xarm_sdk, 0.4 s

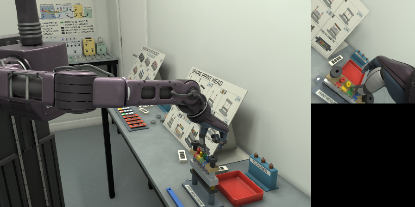R 597 90 161, -1 -2 -100, 69 72 -2, 24, tips 14 14 105, 12 64 105, 5 36 62, -8 33 55, -18 33 50. Base. Camera 808 -657 559, -44 84 -33, 89 45 -3
arm.set_servo_cartesian([596.5, 90.1, 161.1, -178.8, 0.1, 136.3])
arm.set_gripper_position(250)
arm.move_thumb(13.6, 13.6, 105.4)
arm.move_index(12.4, 63.5, 105.4)
arm.move_middle(5.1, 36.2, 62.1)
arm.move_ring(-8.0, 33.4, 55.5)
arm.move_little(-18.3, 33.0, 49.6)
base.move(0.0, 0.0, 0.0)

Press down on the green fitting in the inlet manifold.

arm.set_servo_cartesian([597.7, 89.1, 150.0, -178.8, 0.1, 136.3])
arm.set_gripper_position(235)
arm.move_thumb(13.0, 14.5, 104.8)
arm.move_index(12.2, 63.2, 105.4)
arm.move_middle(4.9, 36.4, 61.9)
arm.move_ring(-8.1, 33.4, 55.6)
arm.move_little(-18.0, 33.1, 49.1)
base.move(-0.1, -0.2, 0.0)
